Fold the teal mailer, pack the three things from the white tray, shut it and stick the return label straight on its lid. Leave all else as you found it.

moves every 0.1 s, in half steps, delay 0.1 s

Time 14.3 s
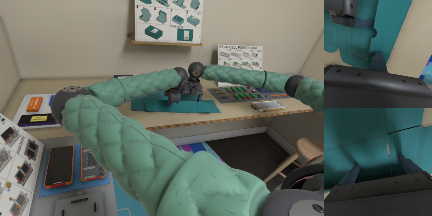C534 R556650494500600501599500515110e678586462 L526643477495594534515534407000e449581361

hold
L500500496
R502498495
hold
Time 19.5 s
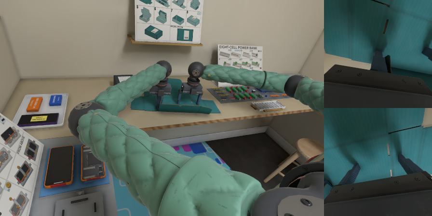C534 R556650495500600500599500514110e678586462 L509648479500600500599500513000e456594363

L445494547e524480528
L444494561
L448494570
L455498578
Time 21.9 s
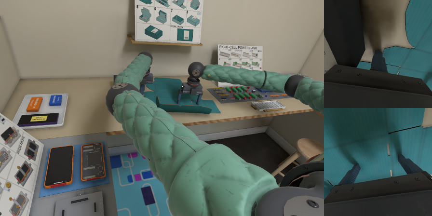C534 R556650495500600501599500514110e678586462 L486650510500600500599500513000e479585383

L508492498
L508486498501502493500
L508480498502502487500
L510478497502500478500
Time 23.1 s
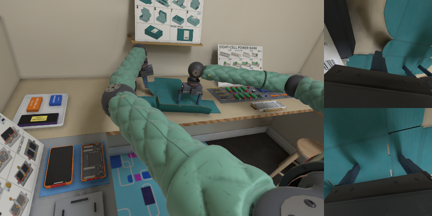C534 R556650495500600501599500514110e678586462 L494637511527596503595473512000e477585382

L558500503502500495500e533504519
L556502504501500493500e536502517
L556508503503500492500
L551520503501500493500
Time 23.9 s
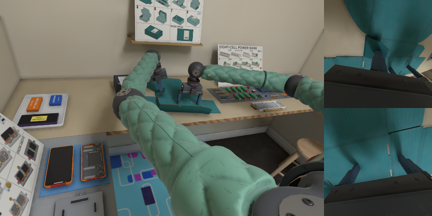C534 R556650495500600500599500514110e678586462 L515643513534594504593466511000e484590384

L508518498
hold
L498496496501500502500
L487474496501500506500
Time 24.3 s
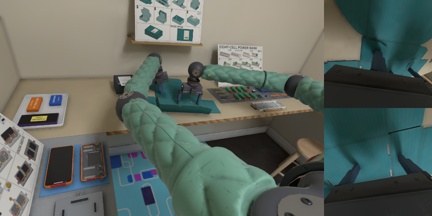C534 R556650495500600501599500514110e678586462 L518648514534594504593466511000e486592385

L469450493499500512500
L448444491498500517500
L434456485499500521500e484456504
L439478466509500522500e444488471
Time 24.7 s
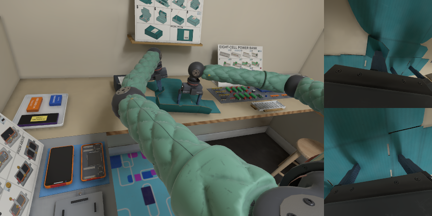C534 R556650495500600501599500514110e678586462 L511640513526596503596474512000e483587384

L450494447520498521500e409516439
L477508438528498519500
L505508441531498520540
L526508450533496519540
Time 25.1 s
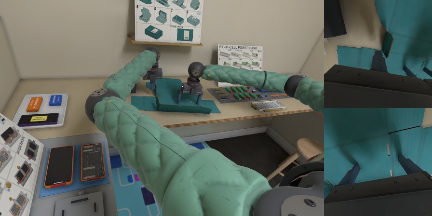C534 R556650495500600501599500514110e678586462 L501638504510598516599488510000e463588372

L529506460534496518540
L524510463532496515540
L520510465531498508540
L514512461530500505540
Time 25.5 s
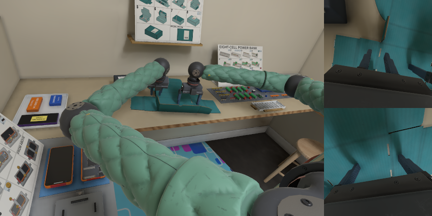C534 R556650495500600501599500514110e678586462 L507640494496591540599499512044e452593359

L511516452527500504535
L506518461519500501500e480530461
L502522478e493518483
L499518503
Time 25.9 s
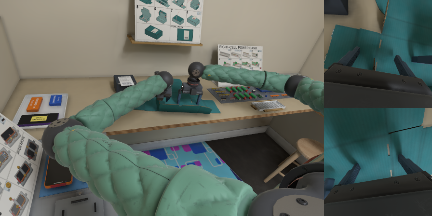C534 R556650495500600501599500514110e678586462 L509644486493582557599500512100e445600349

L497514515
L498508522
L498508522
L496510522
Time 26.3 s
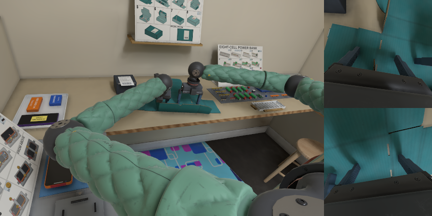C534 R556650495500600501599500514110e678586462 L509647488493582557599500512100e446601350

L495510521
L496512513
L500512504
L500516500
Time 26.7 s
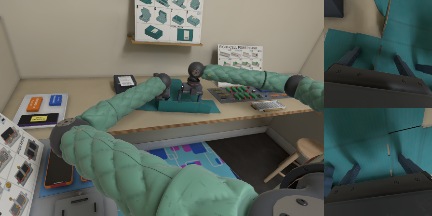C534 R556650495500600501599500514110e678586462 L508648493493582556599500512100e448601352

L500520500
L500522500
hold
hold
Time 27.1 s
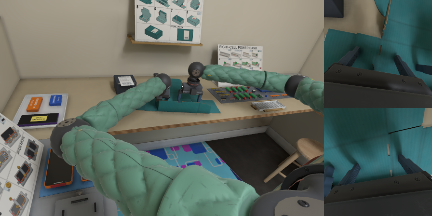C534 R556650495500600501599500514110e678586462 L508648493493582557599500512100e449602352

R500506496500498500460
R504490500500498500460
R524484517500500500460
R551480537500502500460
R571482553500502500460
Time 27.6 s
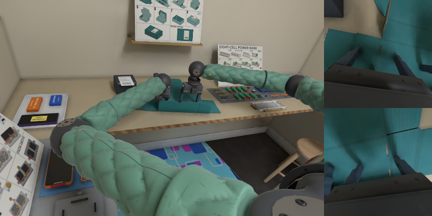C534 R558649496500600501599500514078e680585462 L508648493493582556599500512100e448602352

R582484566500502500460
R577492575500502500460
R570500578500502500460
R556504572
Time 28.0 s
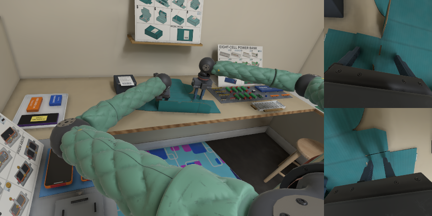C534 R574646510500600500599500513021e690582459 L508648493493582556599500512100e448602352

R538506555
R519504533
R506500512
R498496501
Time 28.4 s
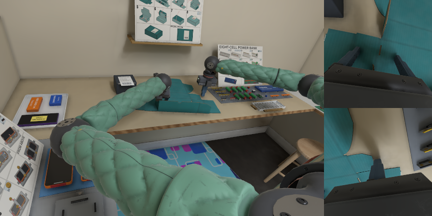C534 R583648523500600500599500512000e692582459 L508648493493582556599500512100e448602352

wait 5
R499498498
hold
hold
R498506483500502500500
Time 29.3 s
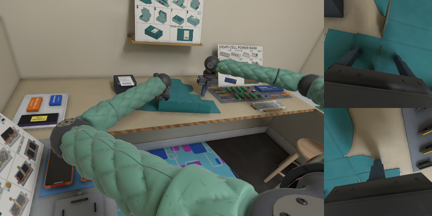C534 R583648523500600500599500512000e692582459 L508648493493582556599500512100e448602352

R500512470
R499514476
R497510490
R494506497
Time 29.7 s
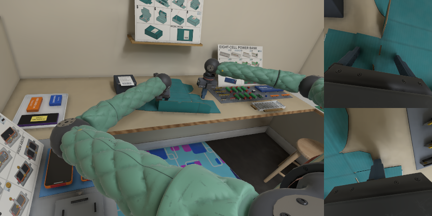C534 R583650519500600500599500511000e693583458 L508648493493582556599500512100e448602352

R492504497
R487504498
R487504496
R489500497
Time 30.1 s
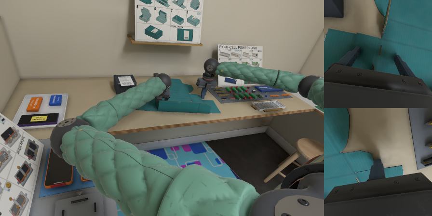C534 R583650519500600500599500511000e693583458 L508648493493582556599500512100e448602352

R492494497
R492488497499500507500
R492482497498500514500
R491478496498500522500
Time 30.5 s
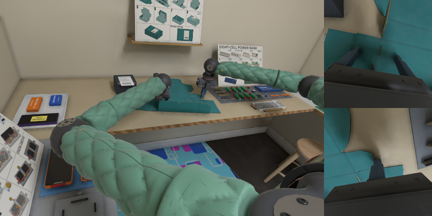C534 R582650519499600500599501511000e693583458 L508648493493582556599500512100e448602352

R489474497498500526500
R484472495497500529500
R479468495497500529500e517498493
R472466494497500520500e500498500
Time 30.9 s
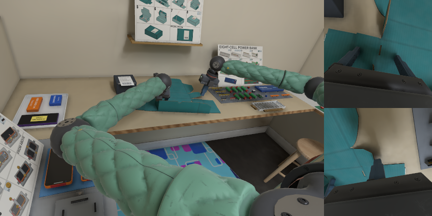C534 R580645519480598498597520511000e699583456 L508648493493582556599500512100e448602352

R464464492499500512500
R455472492499500507500
R449480493498500505500
R444486493500500504500
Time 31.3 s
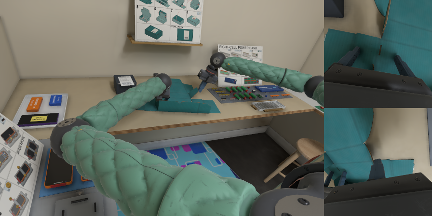C534 R573638518472596496595528511000e698582456 L508648493493582556599500512100e448602352

R445494490501500506500
R443502491500500509500
R446510492499500507500
R449520493500500504500
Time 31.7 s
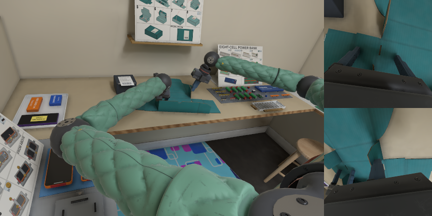C534 R561638517468595496594533511000e691584458 L508648493493582556599500512100e448602352

R455528492
R467532493
R477532494
R485526497
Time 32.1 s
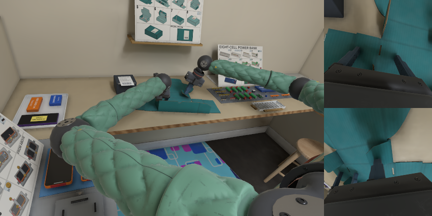C534 R553644515467594496594534511000e684588460 L508648493493582556599500512100e448602352

R492518497
R496508497
R501496497
R513474500500500496500
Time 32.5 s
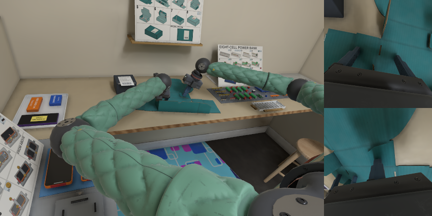C534 R551648515466594496593534511000e682590460 L508648493493582556599500512100e448602352

R529452503501500488500
R550444505502500483500
R565456507505500479500
R562478524514502479500
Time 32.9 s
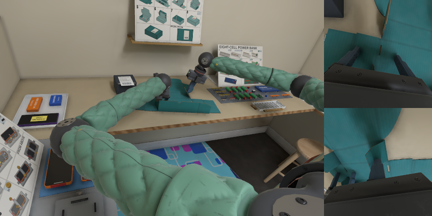C534 R557640516473596497596527511000e685585460 L508648493493582556599500512100e448602352

R544496540523502484500
R529506550528502485500
R519504553531502486500
R501502554532504483500
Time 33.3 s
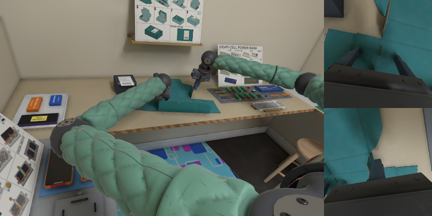C534 R568639524486598512598513512000e688581460 L508648493493582556599500512100e448602352

R483504549527504483500
R466508525515502490500e443502516
R460510501
R471506492
